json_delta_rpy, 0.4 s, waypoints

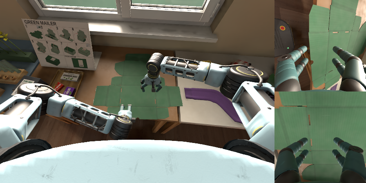R 463 -81 840, -1 0 -100, 1 100 0, 65, tips 19 -39 131, 19 42 132, -19 42 132, -19 -42 132. L 292 58 841, 48 0 -88, 88 0 48, 65, tips 19 40 131, 19 -42 131, -19 -42 131, -19 42 131. Base. Head 0 62. Camera 118 0 1444, 47 0 -88, 0 -100 0

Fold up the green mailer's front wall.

{"right": {"position": {"x": 4.5, "y": 3.8, "z": -18.7}, "rotation": {"roll": 0.2, "pitch": -0.5, "yaw": 0.0}, "grip": 0.43, "thumb": {"thumb_x": 0.0, "thumb_y": 9.2, "thumb_z": -1.0}, "index": {"index_x": 0.0, "index_y": -10.2, "index_z": -1.0}, "middle": {"middle_x": 0.0, "middle_y": -10.2, "middle_z": -1.0}, "ring": {"ring_x": 0.0, "ring_y": 10.3, "ring_z": -1.0}}, "left": {"position": {"x": -4.8, "y": -5.0, "z": -13.3}, "rotation": {"roll": -0.2, "pitch": -1.3, "yaw": -0.1}, "grip": 0.43, "thumb": {"thumb_x": 0.0, "thumb_y": -8.2, "thumb_z": -1.0}, "index": {"index_x": 0.0, "index_y": 10.2, "index_z": -1.0}, "middle": {"middle_x": 0.0, "middle_y": 10.2, "middle_z": -1.0}, "ring": {"ring_x": 0.0, "ring_y": -10.2, "ring_z": -1.0}}, "base": {"forward": 0.0, "left": -0.1, "turn_left": 0.0}, "head": {"pan": -0.1, "tilt": -0.1}}
